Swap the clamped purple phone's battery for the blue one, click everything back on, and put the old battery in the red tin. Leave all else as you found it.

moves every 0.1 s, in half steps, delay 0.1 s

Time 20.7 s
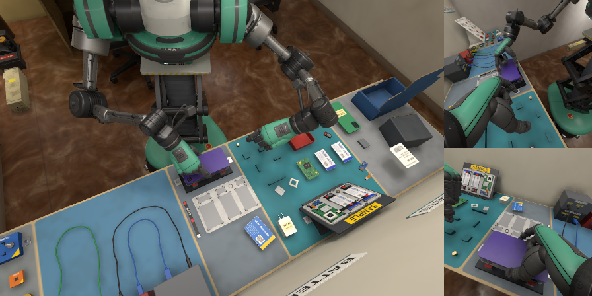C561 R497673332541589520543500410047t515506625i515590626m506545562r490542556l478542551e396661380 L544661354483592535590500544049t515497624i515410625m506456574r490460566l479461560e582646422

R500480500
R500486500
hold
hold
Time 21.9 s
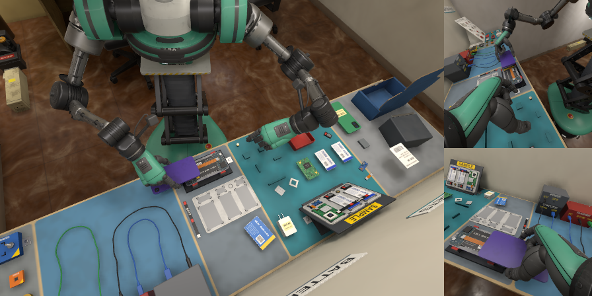C561 R468673320541589520543500410047t516505625i514590626m506545562r490543556l478542551e377657386 L544661354483592535590500544049t515497624i515410625m506456574r490460566l479461560e582646423

R399510461499500502500t501521499e446478520
R399510461e452476519
R399510461i502480500
R402510461i502480500
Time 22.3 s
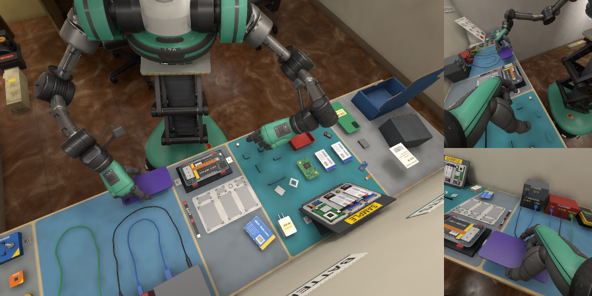C561 R446676312540590519544500410048t516505625i515590626m506545562r490543556l478542551e368653390 L544660354483592535590500544049t515497624i515410625m506456574r490460566l479461560e582645423

R405516463
R414520465t500520499
R439528476
R466532487497500500500
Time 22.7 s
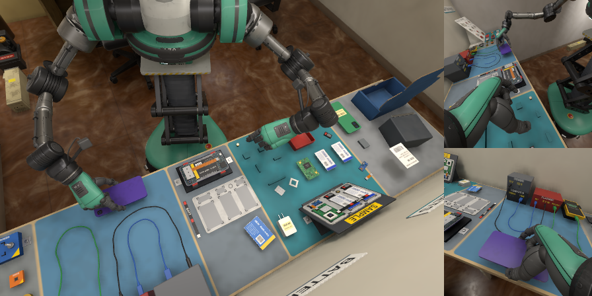C561 R429680305540589520544500410047t515505625i515590626m506545562r490543556l478542551e364651392 L544661354483592535590500544049t515497624i515410625m506456574r490460566l479461560e582645423

R488524495
R497514497
hold
R502502501
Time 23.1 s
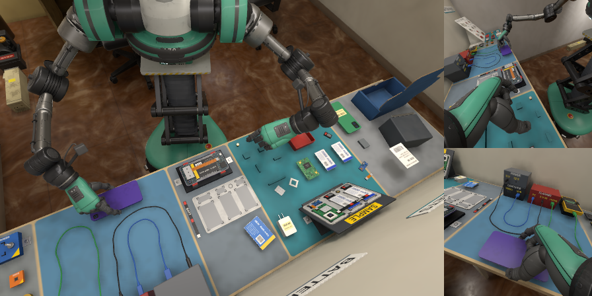C561 R427684304540590519544499410047t515505625i515590626m506545562r490543556l478542551e364652393 L544661354483592535590500544049t515497624i515410625m506456574r490460566l479461560e582645423

hold
hold
Rt502520499
Rt502516500i501485501m500500501
Rt501505502i500496502m500499504r500499501l500500501
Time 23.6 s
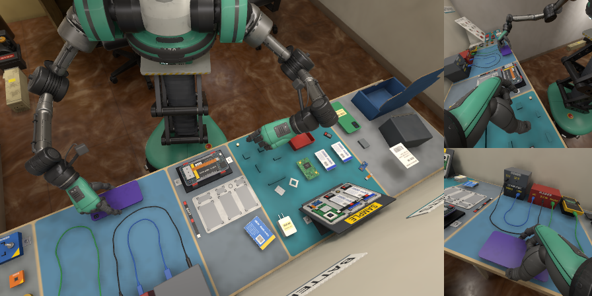C561 R427684304540590519544499410048t515505625i515591626m506545562r490543556l478542551e364652393 L544661354483592535590500544049t515497624i515410625m506456574r490460566l479461560e582645423

Rt500492501i500507500m500499506r500500503l501499503
Rt500485498i500511498m500498508r500498505
Rt500486498i500510498m500499508r500498508l501498506
Rt500489498i500509498l500498505
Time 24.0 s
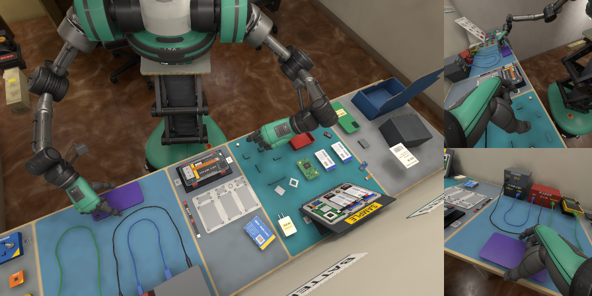C561 R427684304540590519544499410064t516493624i515601625m506543571r490541561l479540555e364652393 L544661354483592535590500544049t515497624i515410625m506456574r490460566l479461560e582645423

Rr500499505l500499504
Rr500500502
Rl500500502
hold
R500496500t500508502i500497501
